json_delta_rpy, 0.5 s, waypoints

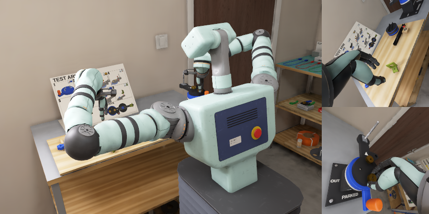R 483 -216 159, 0 1 -100, 76 -66 -1, 17, tips 12 24 104, 18 54 105, 3 53 104. L 341 360 229, 0 0 -100, -91 42 0, 32, tips 12 -17 105, 20 -62 106, 6 -62 105. Base. Camera -638 628 692, 80 -43 -41, -49 -87 -5

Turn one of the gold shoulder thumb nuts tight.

{"right": {"position": {"x": 0.8, "y": -0.4, "z": 0.5}, "rotation": {"roll": -0.7, "pitch": -0.2, "yaw": -61.9}, "grip": 0.03, "thumb": {"thumb_x": 3.3, "thumb_y": 11.0, "thumb_z": -3.0}, "index": {"index_x": -0.2, "index_y": -5.0, "index_z": -1.0}, "middle": {"middle_x": 0.0, "middle_y": -1.0, "middle_z": -1.0}}, "left": {"position": {"x": 0.0, "y": -0.4, "z": -0.4}, "rotation": {"roll": 0.0, "pitch": -0.1, "yaw": -0.3}, "grip": 0.42, "thumb": {"thumb_x": 0.2, "thumb_y": 0.7, "thumb_z": 0.0}, "middle": {"middle_x": 0.0, "middle_y": -0.2, "middle_z": 0.0}}, "base": {"forward": 0.1, "left": -0.6, "turn_left": 0.0}}
